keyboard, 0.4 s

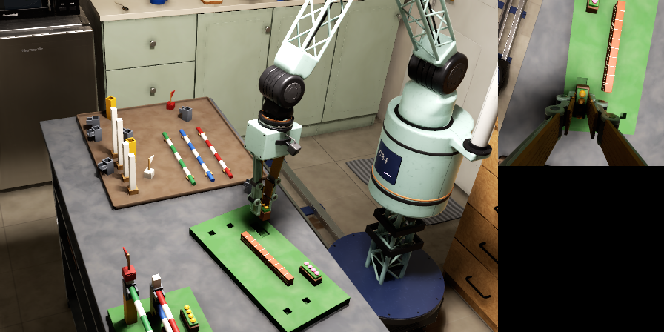R 121 1023 1279, -5 99 -12, -80 -11 -59, 23. Base. Camera 1122, 5 58 82, 100 -9 0

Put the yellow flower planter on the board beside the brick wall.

> d3 f22 s9 x13
